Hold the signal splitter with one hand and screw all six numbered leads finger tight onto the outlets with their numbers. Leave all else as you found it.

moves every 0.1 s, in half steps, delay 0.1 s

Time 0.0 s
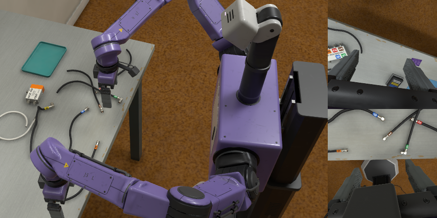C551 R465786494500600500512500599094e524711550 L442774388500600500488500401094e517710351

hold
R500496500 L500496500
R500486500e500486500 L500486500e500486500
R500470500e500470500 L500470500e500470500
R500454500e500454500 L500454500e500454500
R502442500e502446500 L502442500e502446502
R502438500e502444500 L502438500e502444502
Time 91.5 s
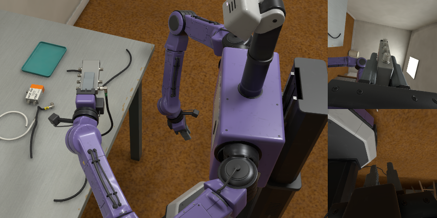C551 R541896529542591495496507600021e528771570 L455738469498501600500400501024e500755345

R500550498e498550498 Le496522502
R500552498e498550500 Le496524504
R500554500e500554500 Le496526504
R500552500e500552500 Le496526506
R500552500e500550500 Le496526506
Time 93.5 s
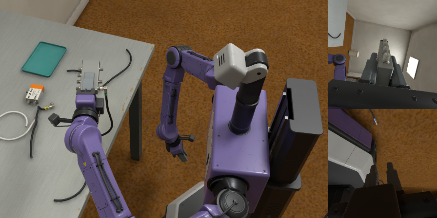C551 R541939529542591495496507600021e528814570 L455738469498501600500400501024e497776352

R500546500e500546502 Le499524514
R500546500e502548502 Le499524516
R500546500e502546502 Le499524516
R500544500e502544502 Le501524516
R502542500e502544504 Le501524516
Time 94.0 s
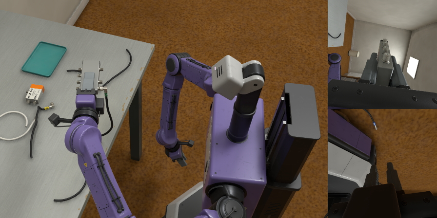C551 R540950529542591495496507600021e528825570 L455738469498501600500400501024e497781355

R500538500e502542504 Le501524516
R500536500e502538504 Le501522516
R500534500e500534502 Le501518514
R500532500e500532500 Le501516512
R500530500e500530500 Le500514510
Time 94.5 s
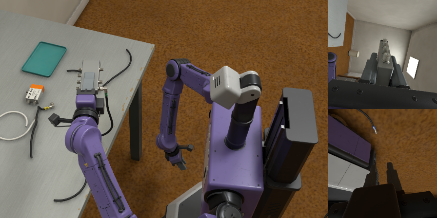C551 R541958529542591495496507600021e528833571 L455738469498501600500400501024e497786358

R500528500e500528500 Le500514510
R500524500e500524500 Le500512510
R500522500e500520500 L500500500e500512508
R500518500e500518500 Le500508506
R500516500e500516500 Le502508506
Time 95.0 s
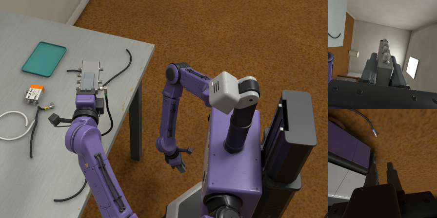C551 R541963529542591495496507600021e528839571 L455738469498500600500400500024e497788361

R500512500
R500510500
R500506500 L502500500
hold
hold
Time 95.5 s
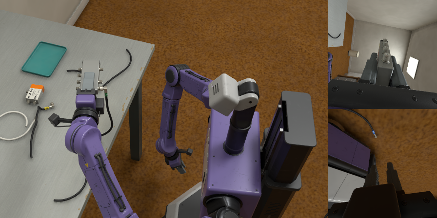C551 R541966529542591495496507600021e528842570 L455738469498500600500400500024e497789362

hold
Re500502502 Le500504504
R500504500 L500498500
R500512500e502512502 Le500508508
R500520500e502522502 Le501510512
R500530500e502532502 L500498500e501514516
